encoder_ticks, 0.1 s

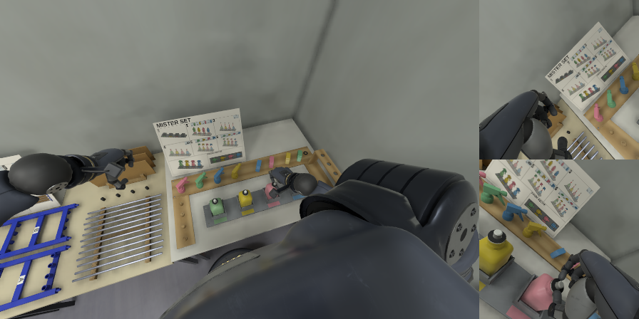R joints -40 33 4 122 8 -46 33, 309 -343 138, 0 0 -100, 99 -17 0, 10, tips 17 29 107, 18 63 108, 7 45 62, -10 43 56, -22 42 51. L joints 80 51 -90 121 53 -60 50, 499 120 373, 0 0 -100, -88 48 0, 24, tips 16 -20 106, 17 -74 107, 6 -44 74, -10 -40 66, -21 -39 59. Torso joints 930. Base. Head -31 56. Camera 110 -37 829, 48 -29 -83, -52 -85 0
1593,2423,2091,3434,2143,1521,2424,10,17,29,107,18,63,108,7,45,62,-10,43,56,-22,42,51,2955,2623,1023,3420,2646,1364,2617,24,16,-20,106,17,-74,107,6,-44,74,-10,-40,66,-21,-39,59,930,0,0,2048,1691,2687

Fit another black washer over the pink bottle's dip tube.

1595,2421,2089,3429,2140,1525,2423,0,17,34,105,19,57,106,7,45,62,-10,43,56,-21,41,52,2955,2622,1023,3419,2646,1363,2616,24,16,-20,106,17,-74,107,6,-44,73,-10,-40,65,-21,-39,59,930,0,0,2048,1692,2687
